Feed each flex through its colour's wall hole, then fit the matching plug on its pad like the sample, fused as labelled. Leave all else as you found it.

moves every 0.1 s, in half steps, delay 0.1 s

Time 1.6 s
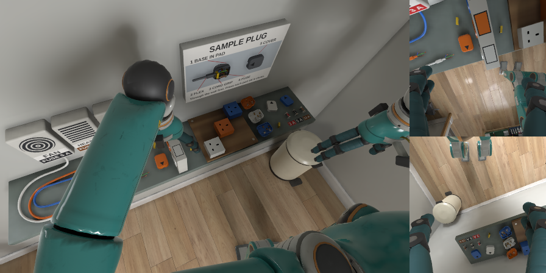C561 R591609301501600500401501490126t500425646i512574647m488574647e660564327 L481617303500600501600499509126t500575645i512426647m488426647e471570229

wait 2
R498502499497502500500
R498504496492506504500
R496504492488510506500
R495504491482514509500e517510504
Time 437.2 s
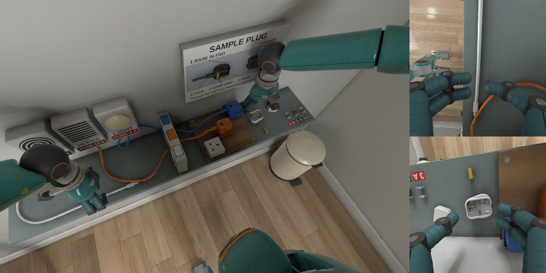C561 R552643357514599506409515462056t500463646i512536646m488535646e599552315 L430649283499600500456500590015t500517630i512484631m488485631e410552222

hold
hold
L498518499e504504508
L496536499e503512515
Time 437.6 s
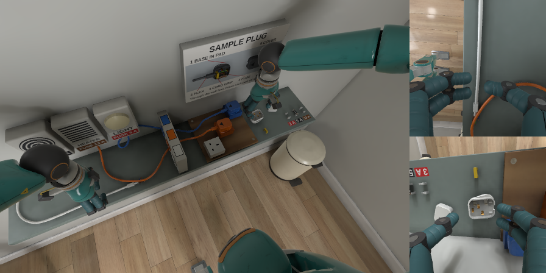C561 R553643357515599506410516458056t500463646i512536646m488535646e599551315 L430649283499600500456500590015t500517630i512484631m488485631e410552222

L494540498
L497540495498500499500
L497526500
L500518500
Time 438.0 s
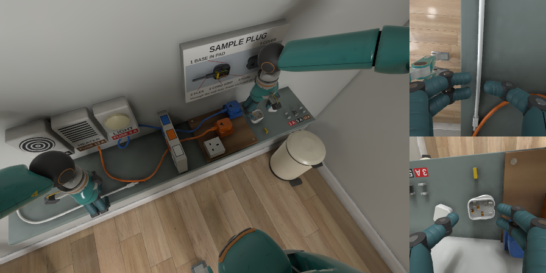C561 R553644357515599506410516459056t500463646i512536646m488535646e598551315 L429657282500600499456501590015t500517630i512484631m488485631e410555225

L501512498
hold
hold
hold
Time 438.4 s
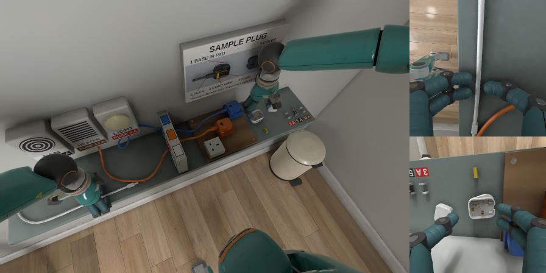C561 R553643357515599506410516459056t500463646i512536646m488535646e598551315 L429659282500600499456500590015t500517629i512484631m488485631e410556226

hold
L500502500
Lt500501500
Lt500496500i500504500m500504500
Lt500495500i500505500m500505500
hold
Lt500496500i500505500m500505500
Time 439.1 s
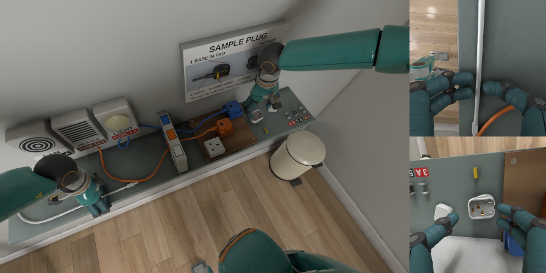C561 R553643357515599506410516459056t500463646i512536646m488535646e598551315 L429659282500600499456500590010t500514629i512487630m488487631e410556226

Li500505500m500505500
Lt500497500i500505500m500505500
Lt500497500i500505500m500505500
Lt500496500i500505500m500505500
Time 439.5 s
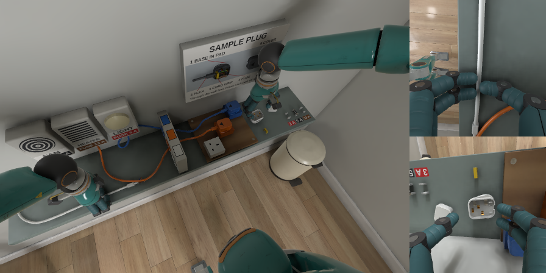C561 R553643357515599506410516459056t500463646i512536646m488535646e598551315 L429659282500600499456500590001t500511630i512492631m488492631e410556226

Lt500501500i500505500m500506500
Li500506499m500506499
Lt500500499i500506499m500502499
Lt500496498i500502498m500502498
Lt500494497i500502497m500503497
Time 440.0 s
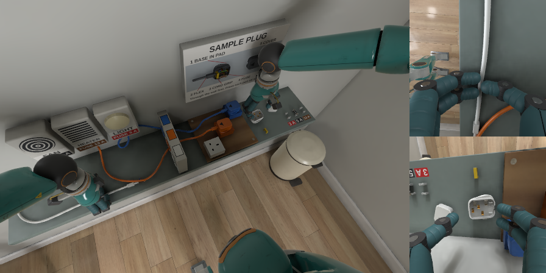C561 R553643357515599506410516459056t500463646i512536646m488535646e598551315 L429659282500600499456501590000t500513630i512496632m488495632e410556226

Lt500492497i500503497m500505497
Lt500493497i500504497
hold
hold
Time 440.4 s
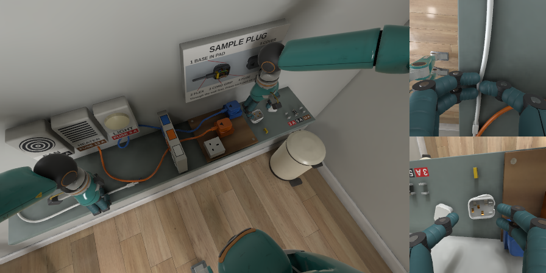C561 R553643357515599506410516459056t500463646i512536646m488535646e598551315 L429659282500600499456500590000t500511630i512495631m488494631e410556226

L495500496500502500500
L489494491500504500500
L481490485500514500500
L480484484500524500500
L487472490500518500500
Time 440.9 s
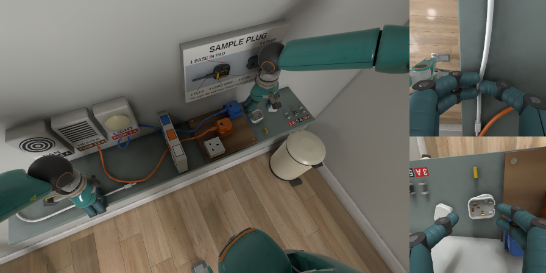C561 R553643357515599506410516459056t500463646i512536646m488535646e598551315 L427658281500600499461501592000t500510630i512495631m488494632e409556223

L497458498
L502450501500498500500
L503450502500496500500
L503450502500496500500e504474488
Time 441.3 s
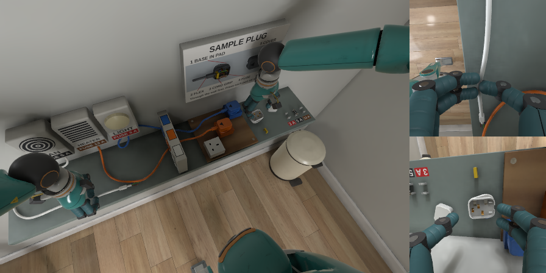C561 R553643357515599506410516459056t500463646i512536646m488535646e598551315 L426650279500600500467500595000t500510630i512495631m488494632e409552218

L503454502
L502472501500498500500
hold
L500500500
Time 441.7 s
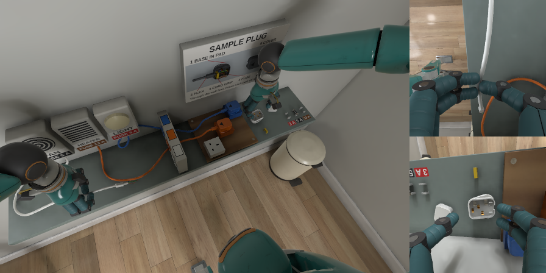C561 R553643357515599506410516459056t500463646i512536646m488535646e598551315 L426641280500600500465500594000t500510630i512495631m488494632e409548215

hold
L501500498
L500498490
L501496483
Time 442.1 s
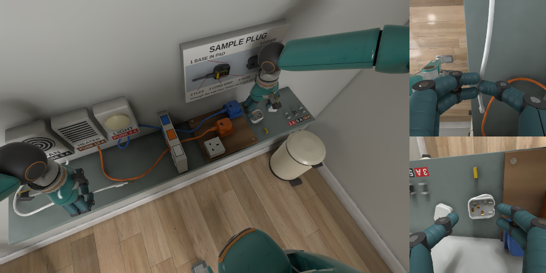C561 R553643357515599506410516459056t500463646i512536646m488535646e598551315 L426641279500600500465500594000t500510630i512495631m488494632e409548215

L502488481
L504478485
L506470492
L508470496
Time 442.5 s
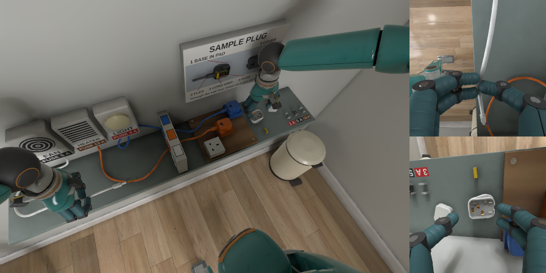C561 R553643357515599506410516459056t500463646i512536646m488535646e598551315 L427638276500600500465500594000t500510630i512495631m488494632e408547211

L506480499
hold
L500500500
hold
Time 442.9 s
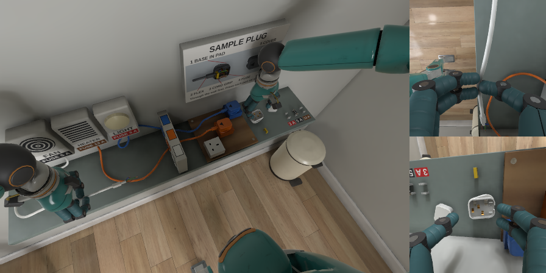C561 R553643357515599506410516459056t500463646i512536646m488535646e598551315 L428634275500600500465500594000t500510630i512495631m488494632e409546210

L502502504
L513516523507504495500
L527532544516506490500
L536542554520506488500
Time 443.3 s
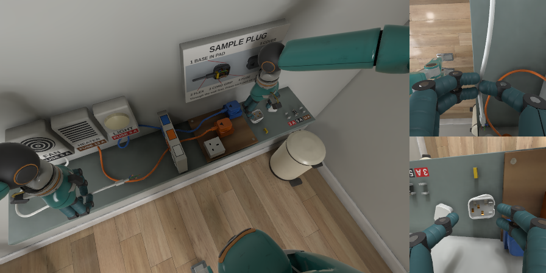C561 R553643357515599506410516459056t500463646i512536646m488535646e598551315 L430636279502600503467498594000t500510630i512495631m488494632e409546211

L544542555520506488500
L549540544516506490500e506518538
L554536535512504491500e509514540
L547528524508502493500e510512536
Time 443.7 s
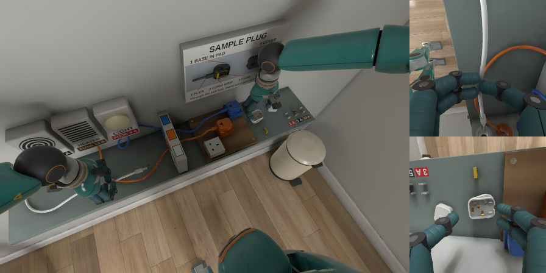C561 R553643357515599506410516459056t500463646i512536646m488535646e598551315 L441646291512598516471488595000t500510630i512495631m488494632e410551221

L534522514504502495500
L518510506
L506504502
hold
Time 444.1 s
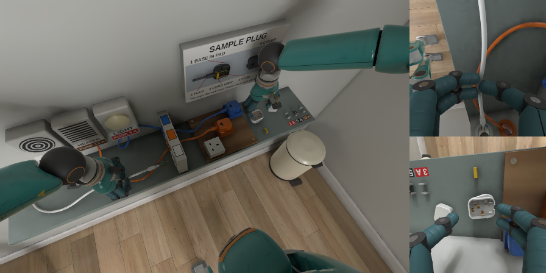C561 R553643357515599506410516459056t500463646i512536646m488535646e598551315 L446649293514597518471487595000t500510630i512495631m488494632e411553225

hold
L500500500
L504500501
L512500504499502504500
L519500508498502506500
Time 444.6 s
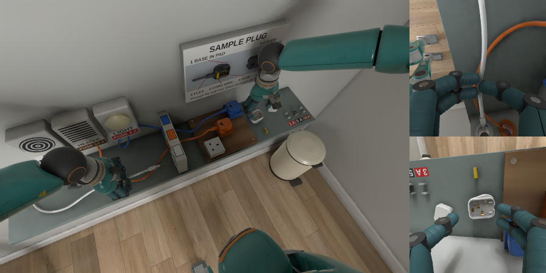C561 R553643357515599506410516459056t500463646i512536646m488535646e598551315 L447649293514598518471487595000t500510630i512495631m488494632e411553225

L524500509
L527500511
L529498512
L530500514
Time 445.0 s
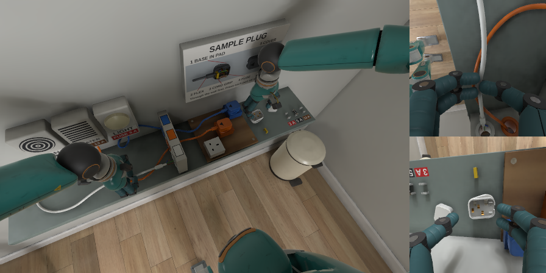C561 R553643357515599506410516459056t500463646i512536646m488535646e598551315 L452649295511598517472487595000t500510630i512495631m488494632e413552230

L530500516
L532502518
L530500516500502500500
L530500516
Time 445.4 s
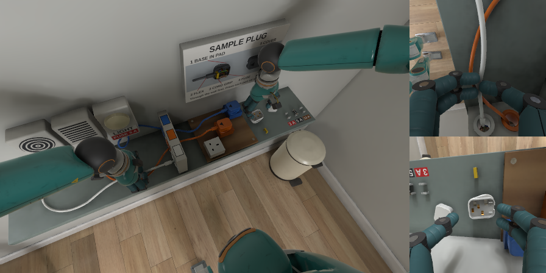C561 R553643357515599506410516459056t500463646i512536646m488535646e598551315 L459649298511598517472487595000t500510630i512495631m488494632e416553235

L530500516
L532500515e522496530
L532500515497500500500
L532500515497498500500
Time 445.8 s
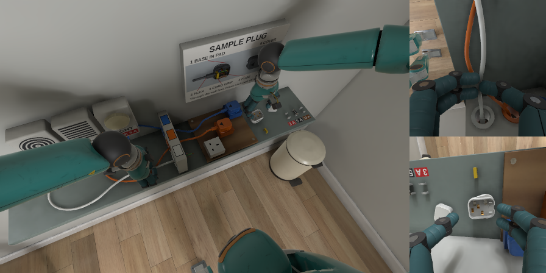C561 R553644357515599506410516459056t500463646i512536646m488535646e598551315 L466649302511598516473487595000t500510630i512495631m488494632e420553241

L532498515
L527500511
L523500510
L521500509501500498500
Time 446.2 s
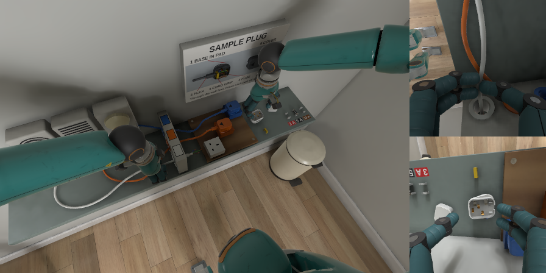C561 R553643357515599506410516459056t500463646i512536646m488535646e598551315 L472649305511598515472488595000t500510630i512495631m488494632e424553246

L521500509
L515500507
hold
hold
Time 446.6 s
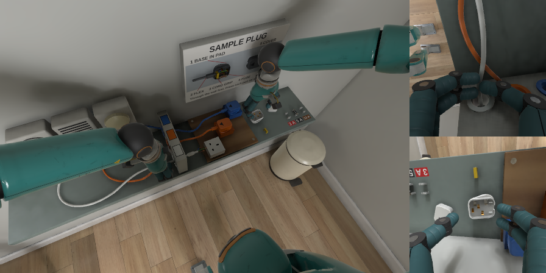C561 R553643357515599506410516459056t500463646i512536646m488535646e598551315 L476649306511598516472488595000t500510630i512495631m488494632e426553249

hold
R500516500502500501500
R500532500
R501536498 L500502500
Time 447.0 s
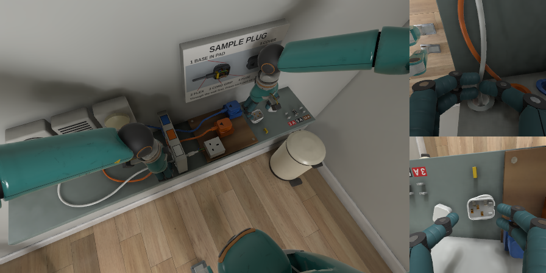C561 R553646357515599506410516459056t500463646i512536646m488535646e598552315 L476649306512598516472488595000t500510630i512495631m488494632e426553249

R498528499502498501500
R498522499
R500516500
R500508500
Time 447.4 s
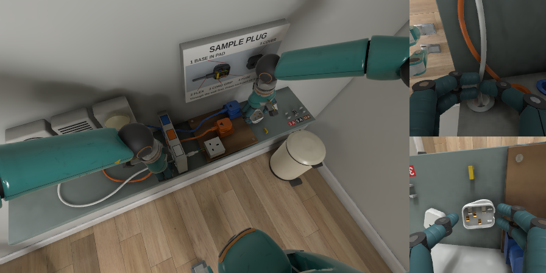C561 R553652357514599507411516458056t500463646i512536646m488535646e598555316 L476649306512598516472488595000t500510630i512495631m488494632e426553249

R500504500
hold
Rt500505500i500496500m500496500
Ri500495500m500495500
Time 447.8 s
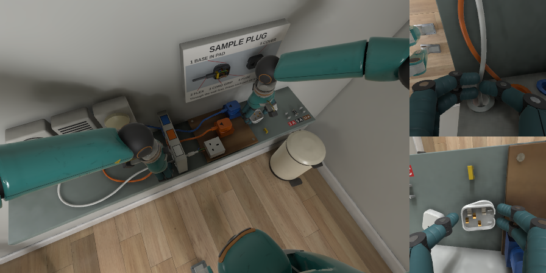C561 R553652357514599507411516458056t500463646i512536646m488535646e598556317 L476649306512598516472488595000t500510630i512495631m488494632e426553249

Rt500505500
Rt500505500i500495500m500495500
Rt500501500i500495500m500500501
Rt500502500i500499500m500499500
Rt500512497i500493498m500492498
Rt500522493i500485496m500484496
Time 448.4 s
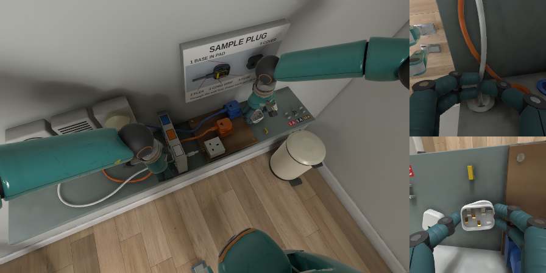C561 R553652357514599507411516458047t500467646i512531647m488532647e598556317 L476649306512598516472488595000t500510630i512495631m488494632e426553249

Rt500529489i500479494m500479494
R500494500t500527490m500479494
R500488500t500527490i500478494m500478494
R500484500t500526491m500478494
